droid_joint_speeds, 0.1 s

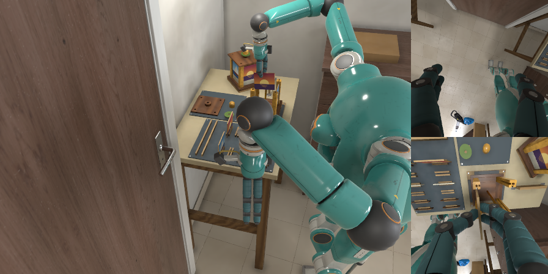R joints 71 113 -56 116 -72 89 -52, 331 -458 239, -7 -5 -100, -23 -97 7, 0, tips 0 -9 145, 12 7 147, -12 8 146. L joints 110 90 -61 98 -65 115 -49, 398 351 417, 0 -1 -100, 0 -100 1, 126, tips 0 75 145, 12 -74 147, -12 -74 147. Torso joints 465. Base. Camera 430 937 1111, 9 -74 -66, -100 -7 -5

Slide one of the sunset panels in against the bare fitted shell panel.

[-0.02, -0.01, -0.01, 0.03, -0.02, -0.04, 0.03, 1.00, 0.000, 0.000, 0.000, 0.000, 0.000, 0.000, 0.000, 0.000, 0.000, 0.00, 0.00, 0.00, 0.00, 0.00, 0.00, 0.00, 0.00, 0.000, 0.000, 0.000, 0.000, 0.000, 0.000, 0.000, 0.000, 0.000, 0.000, 0.000, 0.000, 0.00]
